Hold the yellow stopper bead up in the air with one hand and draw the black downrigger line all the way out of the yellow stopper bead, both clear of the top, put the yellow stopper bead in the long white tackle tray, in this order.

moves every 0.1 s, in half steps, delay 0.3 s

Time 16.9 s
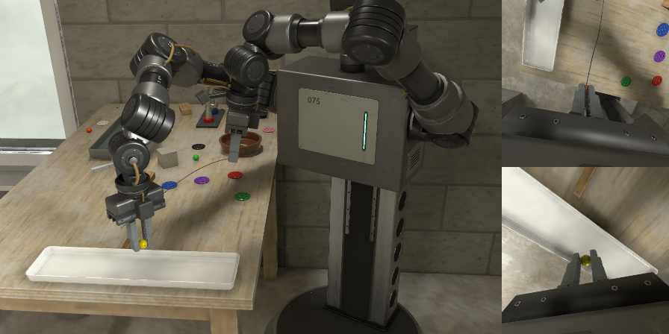C525 R433659496500600500575500566019e441575558 L482629533483598501507500600005e550553505

L494586501
L496558501e482530497
L500526500e492510503
hold
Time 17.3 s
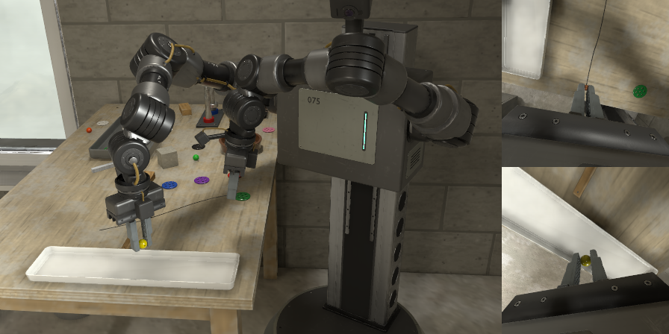C525 R433659496500600500575500566019e441575558 L480653533483598502508500600005e542567499

hold
hold
hold
L500500500
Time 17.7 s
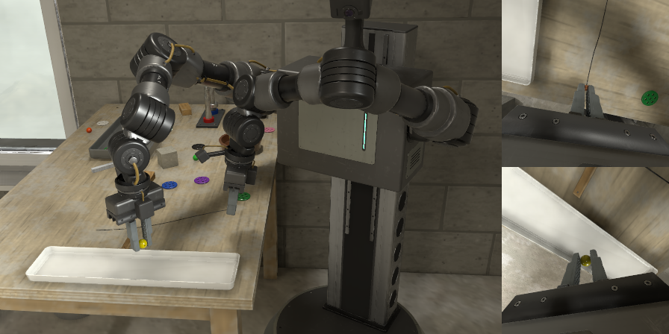C525 R433659497500600500575500566019e441575558 L479661533482598501508500600005e539571499

R500512500 L500512500
R500534498 L500534500
R500554498 L498552500
R500562498 L498562500
R500556500 L500554500
